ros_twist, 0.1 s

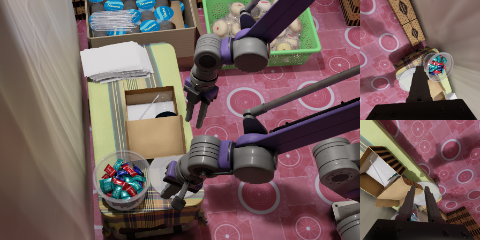R 498 -295 339, 15 13 -98, -68 73 0, 24. L 609 -62 391, 32 -18 -93, 87 -34 36, 0. Camera 692 571 1619, -10 -56 -82, -99 16 1

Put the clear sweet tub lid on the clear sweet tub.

right_twist: {linear: {x: -0.025, y: 0.046, z: -0.097}, angular: {x: 0.00, y: 0.00, z: 0.00}}
right_gripper: {position: 0.024}
left_twist: {linear: {x: 0.018, y: -0.085, z: -0.156}, angular: {x: -0.18, y: -0.31, z: -0.53}}
left_gripper: {position: 0.000}
